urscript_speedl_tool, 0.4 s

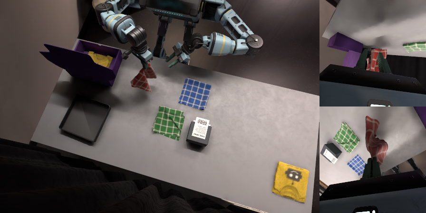R -120 1069 563, 9 97 -21, -68 21 70, 2. L 7 1210 653, -74 59 -33, 41 2 -91, 31. Base. Camera 2142, -4 95 30, 100 4 0

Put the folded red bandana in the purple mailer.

speedl(in_tool([0.000, 0.000, 0.000, 0.00, 0.00, 0.00]), a=5) # right
rq_move(255) # right
speedl(in_tool([-0.006, 0.042, 0.008, 0.19, -0.11, 0.10]), a=5) # left
rq_move(184) # left
set_base([0.000, 0.000, 0.000])
